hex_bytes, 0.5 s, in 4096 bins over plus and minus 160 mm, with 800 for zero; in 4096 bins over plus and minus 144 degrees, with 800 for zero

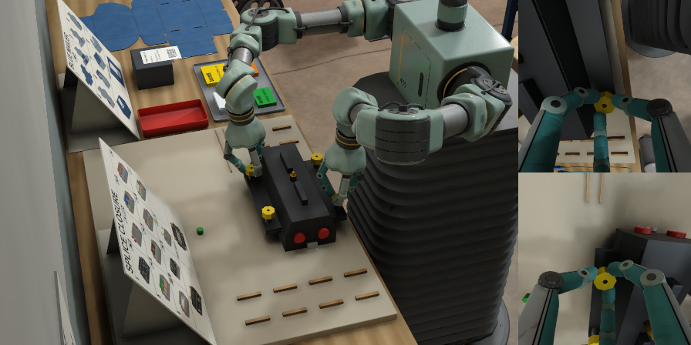R -49 1192 1508, 10 99 3, 98 -10 -16, 21, tips 0 -18 145, 18 3 145, -13 14 145. L 151 1187 1392, -12 99 -3, 84 11 54, 22, tips 0 19 145, 20 -4 145, -11 -14 145. Base. Camera 1291, -2 62 78, 100 2 0

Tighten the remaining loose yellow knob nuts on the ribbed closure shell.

80D7FB7FE800800800F4380D8097FA7FD8118017F97F080181080780A8007FD9D1F778007B57C77948027B783785B7A5800800800
